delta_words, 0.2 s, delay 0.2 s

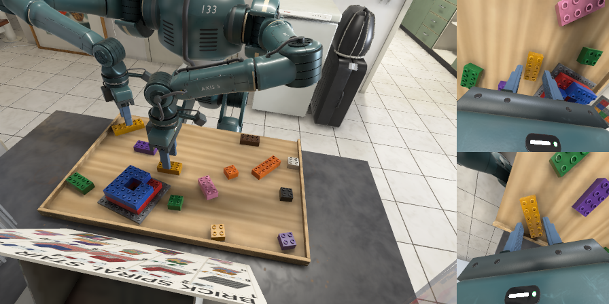R -288 490 650, 0 100 1, 54 0 -84, 41. L -122 491 480, 1 100 0, -16 0 -99, 42. Base. Camera 549, 6 69 72, 100 -8 0

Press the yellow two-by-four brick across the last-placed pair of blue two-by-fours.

R right 0 L left 2 down 17 away 1 B500500500
